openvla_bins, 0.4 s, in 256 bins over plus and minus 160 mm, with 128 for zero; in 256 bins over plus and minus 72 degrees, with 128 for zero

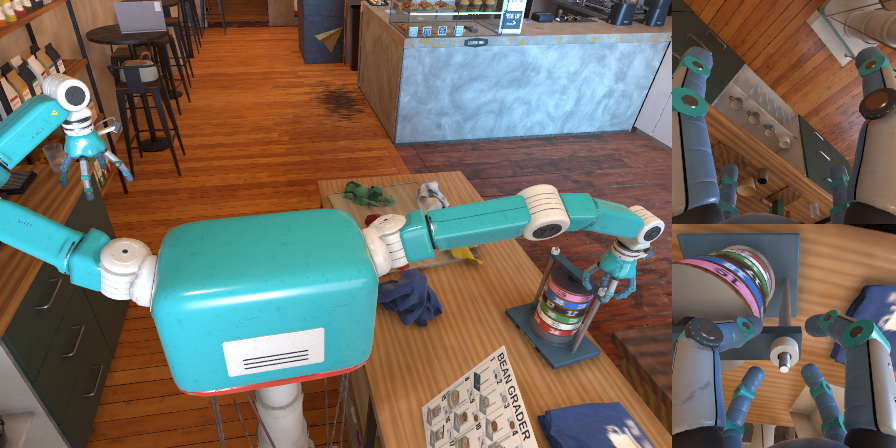R 694 173 1150, -3 80 59, -45 52 -73, 48, tips 0 -31 123, 31 0 123, 0 31 123, -34 0 123. L -573 -106 1065, -2 81 59, 98 -11 17, 126, tips 0 73 123, 73 0 123, 0 -73 123, -73 0 123. Base. Camera 1073, 2 -81 -59

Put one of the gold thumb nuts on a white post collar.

103 103 133 128 127 127 90 128 128 128 128 128 128 128 128 128 133 128 129 128 128 128 128 128 128 255 128 128 128 128 128 128 128 128 128 128 128 128 128 128 128
